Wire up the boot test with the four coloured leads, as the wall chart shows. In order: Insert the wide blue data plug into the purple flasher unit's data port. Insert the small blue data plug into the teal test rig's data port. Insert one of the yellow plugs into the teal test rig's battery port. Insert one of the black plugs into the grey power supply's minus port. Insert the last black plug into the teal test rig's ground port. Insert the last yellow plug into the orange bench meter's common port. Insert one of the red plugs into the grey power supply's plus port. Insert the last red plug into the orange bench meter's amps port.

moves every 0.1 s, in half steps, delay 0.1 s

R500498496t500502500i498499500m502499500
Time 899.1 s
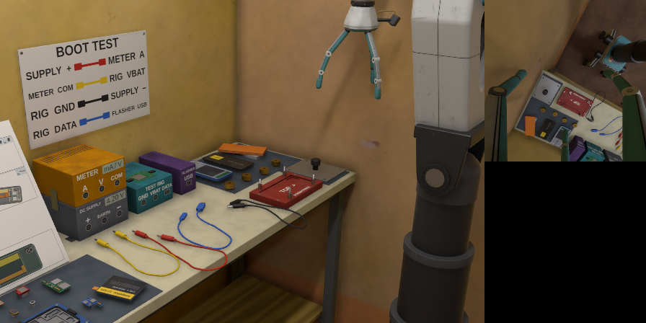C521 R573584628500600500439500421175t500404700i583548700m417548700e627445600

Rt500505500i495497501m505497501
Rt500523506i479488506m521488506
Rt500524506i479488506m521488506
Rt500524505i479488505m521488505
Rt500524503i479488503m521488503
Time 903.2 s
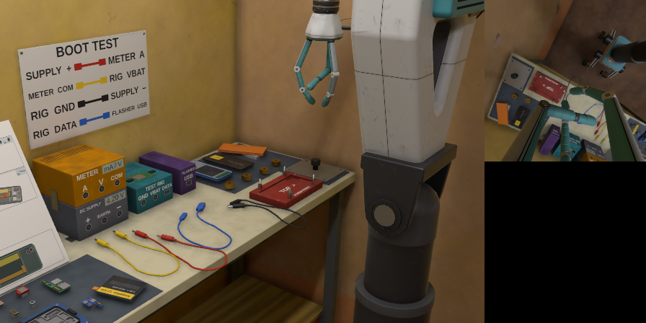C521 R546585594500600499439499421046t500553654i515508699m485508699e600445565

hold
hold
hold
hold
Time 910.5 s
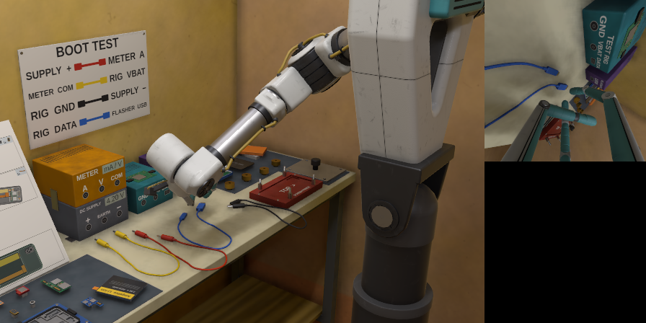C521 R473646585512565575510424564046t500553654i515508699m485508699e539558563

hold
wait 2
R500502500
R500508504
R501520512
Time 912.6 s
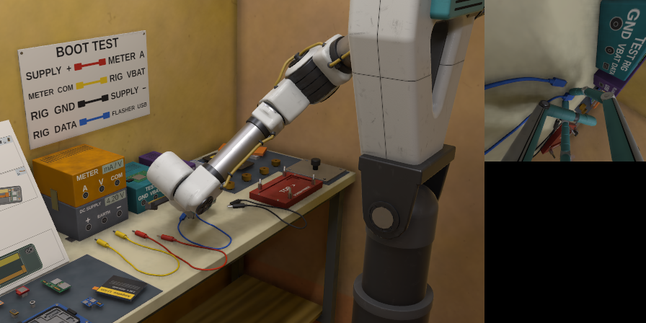C521 R473655589513564576511423563043t500553654i513507699m487507699e538562559

Rm512492495
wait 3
Ri487490495
hold
hold
R502496496m511492496
R502490496
R502488496
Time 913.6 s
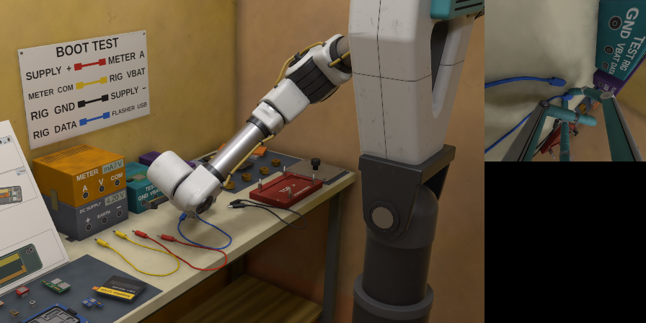C521 R473655589513564576511423563041t500553654i513505698m487505698e538562559

Ri488494495m512496496
Ri488497496m512499496
Ri489499497m512500497
hold
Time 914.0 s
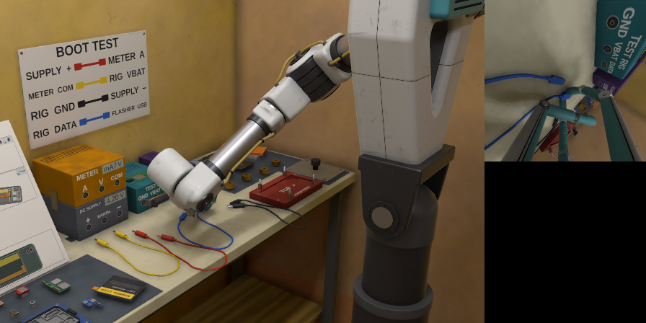C521 R473654589513564576511423563040t500553654i512501698m487502698e538561560

hold
Ri479495492m521494492
hold
Rm521495492
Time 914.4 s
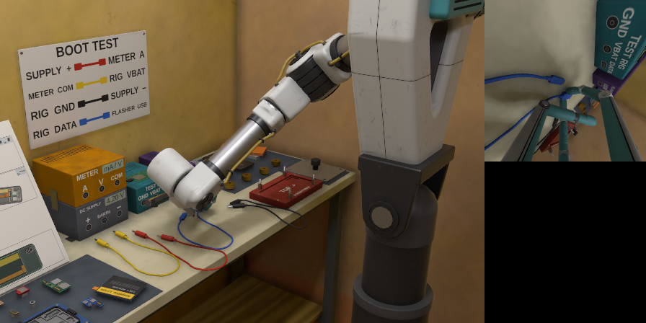C521 R473654589513564576511423563039t500553654i512500698m487502698e538561560

Ri479497492
hold
hold
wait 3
R502496498500496500500
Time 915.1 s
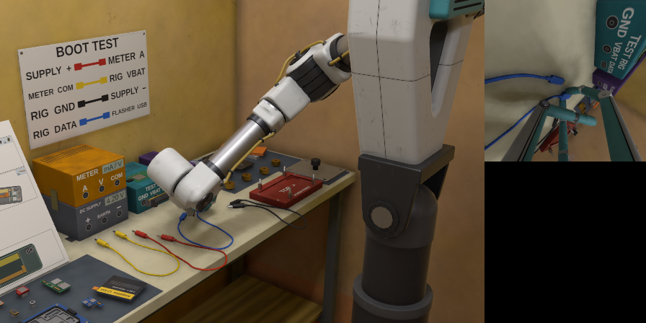C521 R473654589513564576511423563039t500553654i512500697m487501698e538561560

R504492498500490500500
R506488502500480500500
R508482506500472500500e532476538
R513478509500468500500e543468548
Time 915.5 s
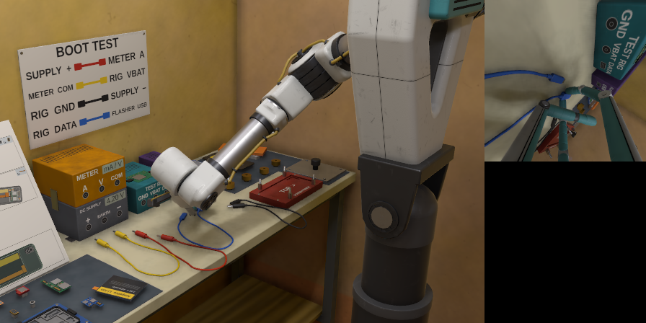C521 R473653589509564576507423564039t500553654i512500697m487501698e540560562

R513472513502464500500e547464550
R515472517502462502500e557464551
R515476521500462502500e559462549
R515480525500462500500
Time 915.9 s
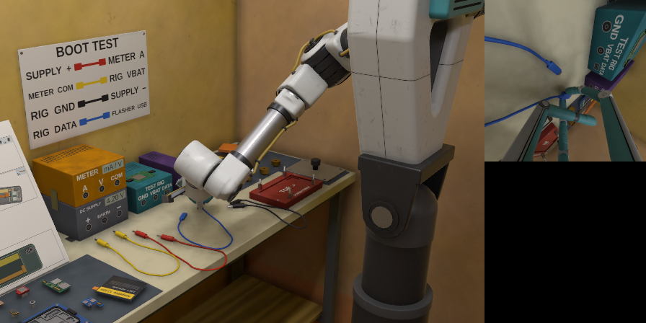C521 R474650592493564577494423564039t500553654i512500697m487501698e548555570

R515484527500464500500
R516488529502464500500
R516494531500462500500e572478534
R516498531500462500500e580486528
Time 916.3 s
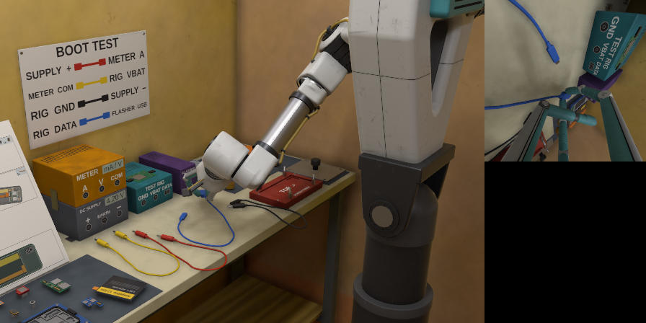C521 R475647597476564573481423561039t500553654i512500697m487501698e558549578

R514498533500462500500
R512498533500462502500
R510500534500462502500e573484518
R506500534502462502500e573494512
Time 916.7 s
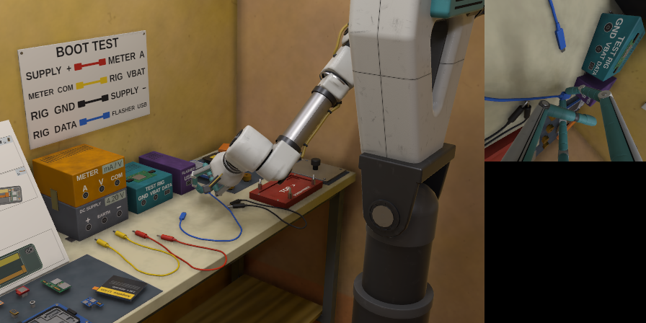C521 R477647602461564566468423555039t500553654i512500697m487501698e571546582

R502500534502462500500
R496502532502464500500
R490502531500466500500
R485502523500474500500
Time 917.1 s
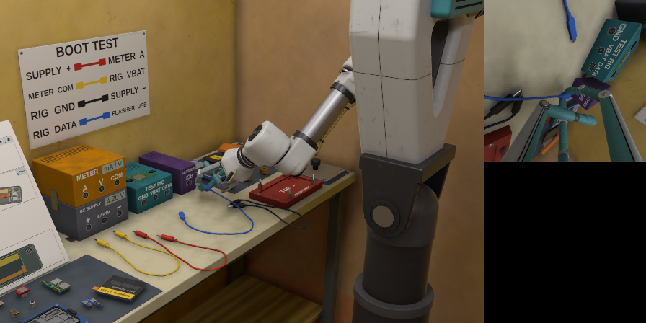C521 R476648608447563557457422546039t500553654i512500697m487501698e582544584

R487502519500484500500
R486500509
R490500505
R494498500
